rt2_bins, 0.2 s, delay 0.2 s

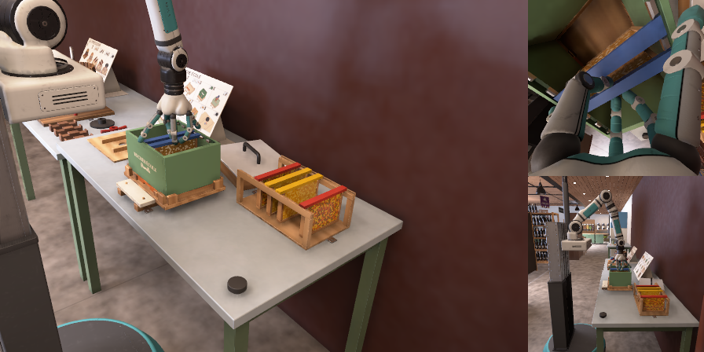R 443 76 190, 0 0 -100, -1 -100 0, 22, tips 0 -21 147, 106 -35 135, 11 15 147, -10 15 147, -103 -33 137. Base. Camera -189 -1037 718, 60 65 -46, 75 -65 6

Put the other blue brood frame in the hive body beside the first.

0 129 126 137 129 126 128 209 128 127 128 128 128 128 129 129 128 127 129 128 128 128 128 128 128 128
